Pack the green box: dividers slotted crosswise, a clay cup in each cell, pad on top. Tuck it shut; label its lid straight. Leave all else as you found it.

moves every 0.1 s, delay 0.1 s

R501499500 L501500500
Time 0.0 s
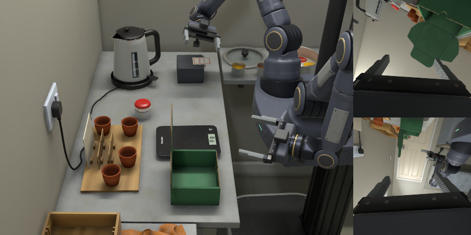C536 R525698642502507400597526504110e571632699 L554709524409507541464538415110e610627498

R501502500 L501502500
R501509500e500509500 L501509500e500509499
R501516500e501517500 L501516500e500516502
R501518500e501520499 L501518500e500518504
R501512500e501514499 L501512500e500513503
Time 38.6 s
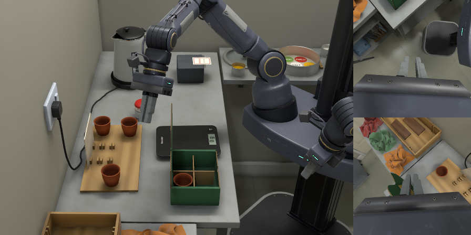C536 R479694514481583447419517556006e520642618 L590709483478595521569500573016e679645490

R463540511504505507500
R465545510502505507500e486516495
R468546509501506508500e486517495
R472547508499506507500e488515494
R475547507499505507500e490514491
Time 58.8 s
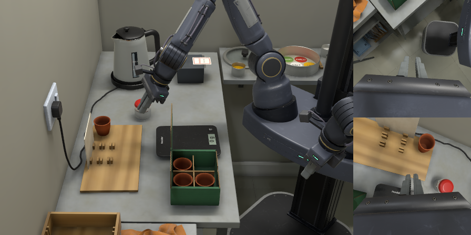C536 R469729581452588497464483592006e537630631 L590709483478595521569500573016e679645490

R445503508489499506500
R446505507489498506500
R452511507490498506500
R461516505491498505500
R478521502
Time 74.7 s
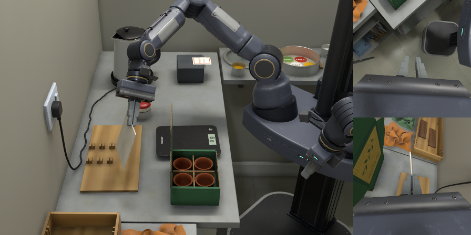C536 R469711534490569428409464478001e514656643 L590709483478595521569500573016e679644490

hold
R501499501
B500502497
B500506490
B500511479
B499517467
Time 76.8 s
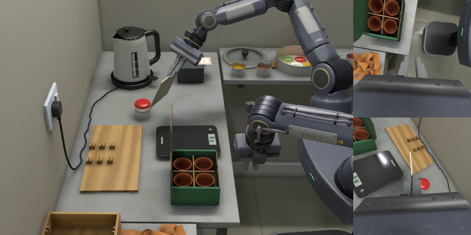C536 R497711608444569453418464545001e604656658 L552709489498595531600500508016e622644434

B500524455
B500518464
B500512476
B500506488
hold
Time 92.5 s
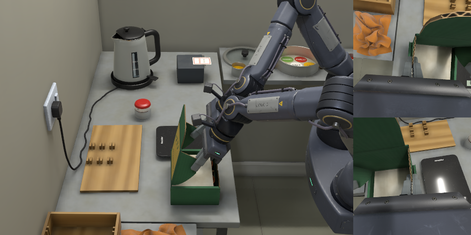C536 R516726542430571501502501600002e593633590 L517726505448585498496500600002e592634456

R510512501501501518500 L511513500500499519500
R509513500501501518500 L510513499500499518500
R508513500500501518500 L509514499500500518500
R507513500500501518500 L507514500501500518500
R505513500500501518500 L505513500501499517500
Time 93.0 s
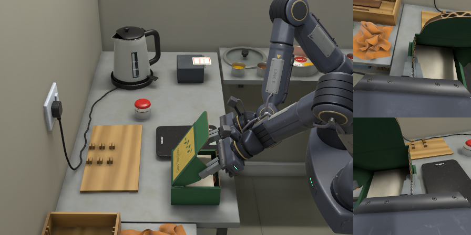C536 R521732542410544500501502600002e585640582 L522732505422563498497499600002e588636459

R504512500501501516500 L504512501501500515500
R503507500501500510500 L503507501501500509500
hold
hold
hold
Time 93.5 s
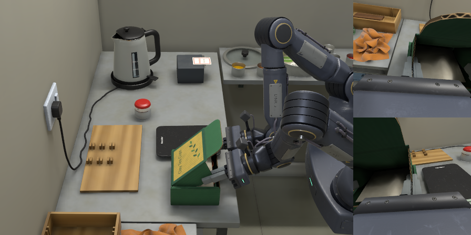C536 R523737542403524500501503600002e575652573 L523737505411545498497498600002e575647461

L501500501500500500512
hold
hold
hold
L501499500
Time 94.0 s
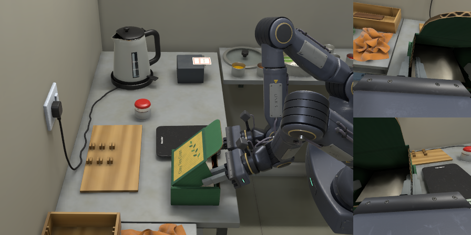C536 R523737542403524500501503600002e575652573 L523737505411545498497498600014e575647461

hold
L507496498
L518490496
L528485495498501497500
L533482497495502493500
L531483498491503489500
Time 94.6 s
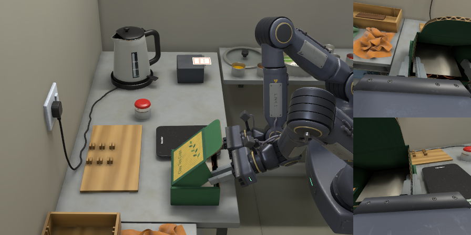C536 R523737542403524500501503600002e575651574 L529734504411546498497499600014e579643460

L525486500489503487500
L519488502488504485500
L516489503488504485500
L516487504488505485500
L515487505489506485500
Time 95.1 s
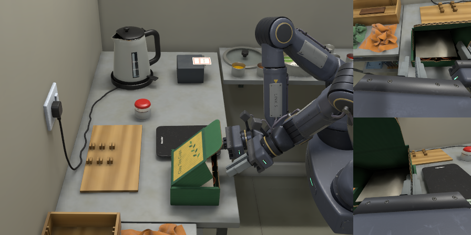C536 R523737542403524500501502600002e575651573 L541727504424565493505517598014e599628461

L513485507489507485500
L511483509490508485500
L510481511491510486500
L508479512492511486500
L505477515493513487500
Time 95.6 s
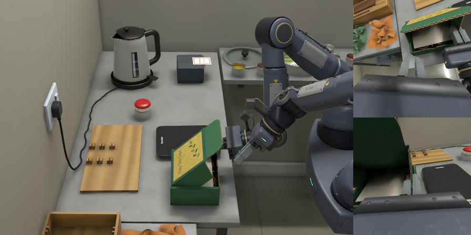C536 R523737542403524500501502600002e575651573 L547719508441580489524530592014e611624460

L501475517495516489500
L498475518496517491538
L494475518497518492500
L491477519498519493500
L488480518500519496500
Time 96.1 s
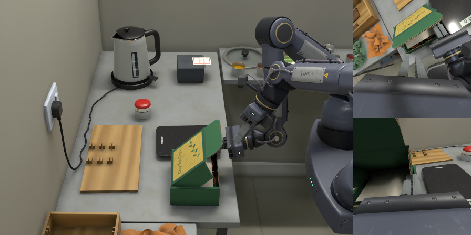C536 R523737542403524500501502600002e575651573 L547707516455589496553530579015e613624459

L486481517501519497500
L486484515502519498500
L485487514502519499500
L483490513503519500500
L482493511503519500500e482510493
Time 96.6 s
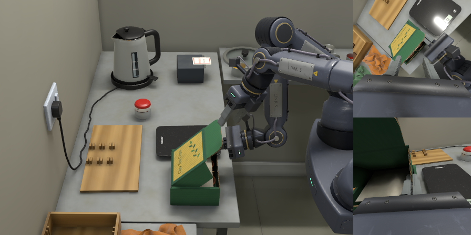C536 R523737542403524500501502600002e575651573 L539698524462592512578525557052e608625458

L483497508503519500500
L483501506503519500500
L483505505504519500500
L483509502504519499500
L484515497504519498500
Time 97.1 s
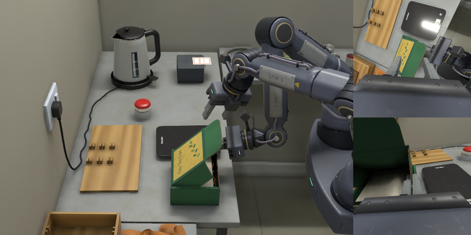C536 R523737542403524500501502600002e575651574 L529697528469591529593522529052e599631454

L486518495504518497500
L488519494504516497500
L491514496503512498500
hold
hold
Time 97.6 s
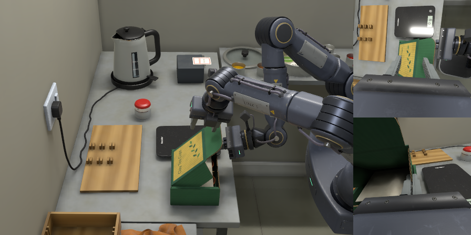C536 R523737542403524501501502600002e576651574 L522706526484589542599517502052e587642448

hold
hold
L508506500
L514513500500500499500
L517518499
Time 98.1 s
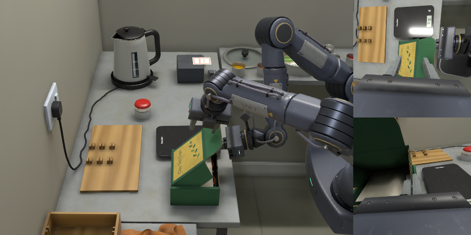C536 R523737542403524500501502600002e576651573 L523707526485589542599517501052e587642447

L515521500
L510525500
R500498501499501499500 L504526500
L497525500
L492523500
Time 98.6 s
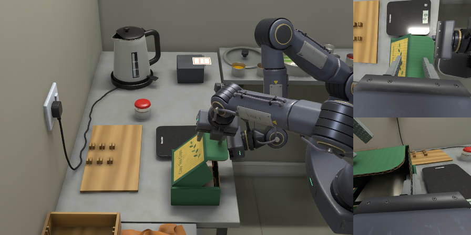C536 R523737542403523500501502600002e575652573 L527717526485589543599516501052e588643446

L490519500499500500500
R500499501 L491516500
L495509500
hold
hold
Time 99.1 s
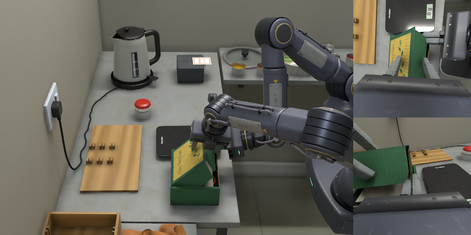C536 R523737542403524501501503600002e575652573 L523725526485589542599516501052e582647446

L501503500499500500497
R501498501500500500512 L501502500499500500496
L501502500500500500509
hold
hold
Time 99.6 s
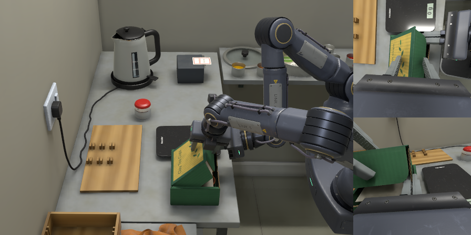C536 R523737542403524500501503600002e575652574 L523725526485589542599516501051e582647446

R501499499 L501502500499500499500
hold
R503499499
R514496499
R525493502500501499511
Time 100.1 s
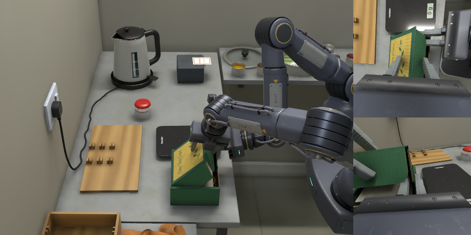C536 R523737542403524501501503600014e575652573 L523725526485590542599516501052e582647447

R530492514501503495500
R525495529501506491500
R511499543500509487500
R498503551499511485500 L501502500500500501500
R493504556497512484500 L504507500500499507500
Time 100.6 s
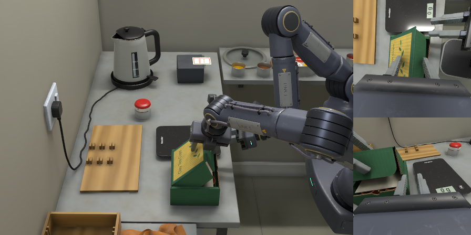C536 R533735552407535508509501600025e581644580 L523726526485589542599516501052e582647447

R494503557495512484500e528479543 L507513500499499514500
R496501557492511486500e532480540 L509516500499499518500
R497500557490511487500 L509517500499500519500
R498500556487510489500 L507515500500500517500e511479524
R498500554485509490500 L506512500500500513500e508481528
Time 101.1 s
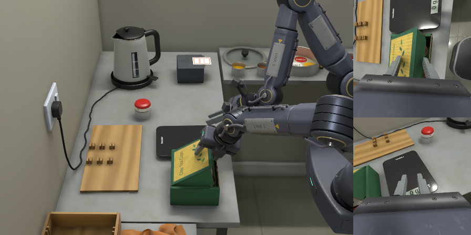C536 R529736581422559521530506595025e595634603 L526732526464584541592538502052e588640450

R500499550484508493500 L505507500500500501500e499499504
R501498548483507494500 L505503500500500490500
R501497545483506496500 L504501499500500482500
R501497547482506497500 L504502499500500480500
R502498546481505499500 L505503500500501479500
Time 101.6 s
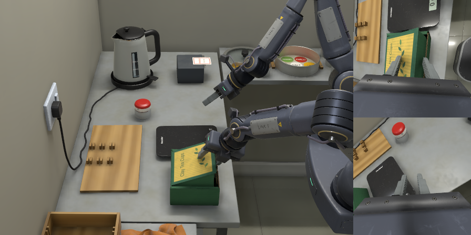C536 R528736607433573511544527585025e611630617 L528735526466584541593537502052e587641450

R503497546481505500500 L506504501500501479500
R504496546481505502500 L505507501500500480500
R504495546481505503500 L504511501500500481500
R506497547481506504500 L504514500501500485500
R506496548481506505500 L503514500501501489500
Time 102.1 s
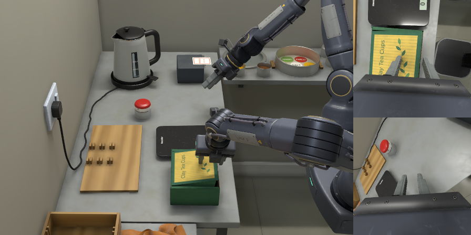C536 R529734631433574492551553567025e622634631 L530738526496591541600504502051e577653446

R508497549482506507500 L503509500
R509497549483507507500 L502502500500500497500
R511498551483508508500e507520524 L502494500
R511498550484508509500e508522524 L501486500501500499460
R514499553485509509500e510524525 L490477500503500501460
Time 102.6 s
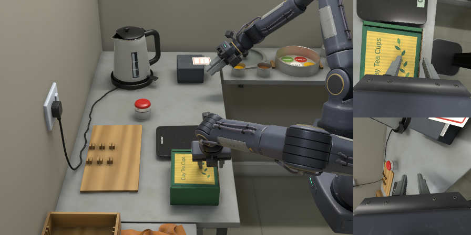C536 R532733657424562479551576540025e626642642 L530741526505591542600493502051e574657446

R515499552487511509500 L477475500507500502460
R517500553488512510500 L467479500509500503460
R518502551489512510500 L463485499510500504469
R516502543491511508500 L469489499509500504500
R513502533494509506500 L478492499507500503500
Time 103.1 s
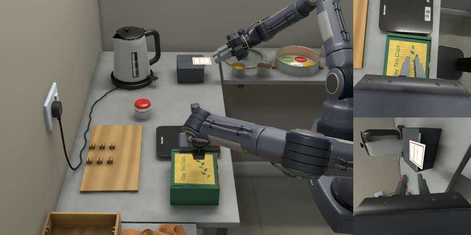C536 R539733684412543481542590511025e631654654 L518731526502586552600497501003e573660444

R507500518497505504500 L489495499
hold
R501498499500501500500 L500499499
R501499498
hold
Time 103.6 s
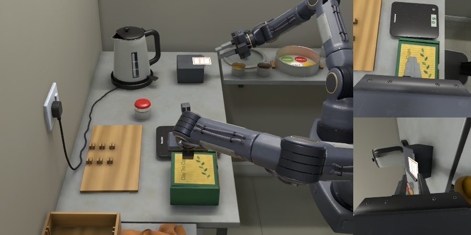C536 R543734694408537487537593502025e632658657 L512729526500582557600500501000e571664443

hold
hold
hold
R500498498 L501500498
hold
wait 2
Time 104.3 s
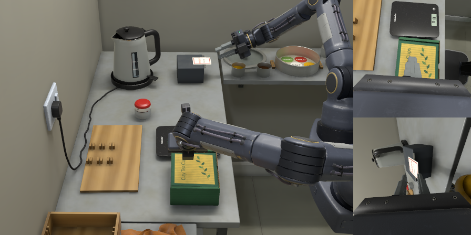C536 R542734693408537487538593502025e632658657 L512729525499582557600500501000e571664443

R495505498e500507504 L501499499
R488511496
R483513496 L501499499
R480510496
R481508497
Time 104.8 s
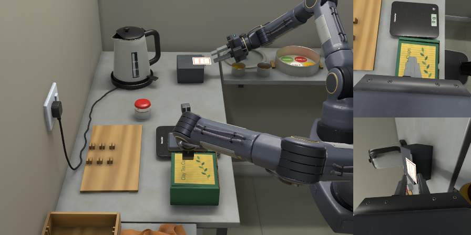C536 R537738692408537487538593502025e631662658 L512729525500582557600500501000e571664443

R484506497
R491502498
hold
R501499499
R501499499500500500475
R501499499
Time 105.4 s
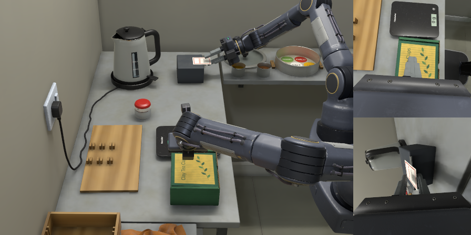C536 R531741692408537487538593502025e627665659 L512729525499582557600500501000e571664443

hold
hold
hold
hold
hold
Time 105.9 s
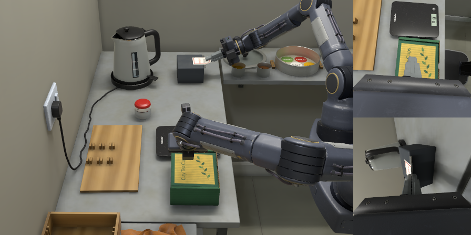C536 R531741692408538487538593502000e627665659 L512729525500582557600500501000e571664443

hold
R504487498
R506476494500500501500
R506473478501500503500
R501479460502499504500e514478489
R497487448503499504500e514482491
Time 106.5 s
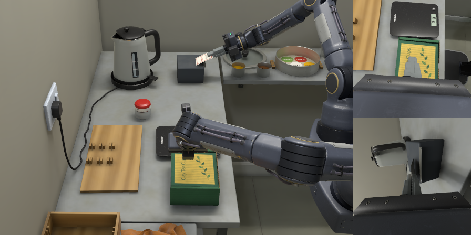C536 R533733686407535487535594502000e629659657 L512729525500582557600500501000e571664443

R496491445503499505500
R497493445503499504500
R497494444503499503500
R497495445502499503500
R497496445501498502500
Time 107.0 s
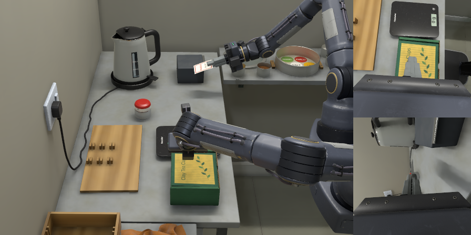C536 R531729658405530488529595508000e634651652 L512729525500582557600500501000e571664443

R497496444501498501500
R497497444
R498498444501499500500
R498499444
R498499445500499500500
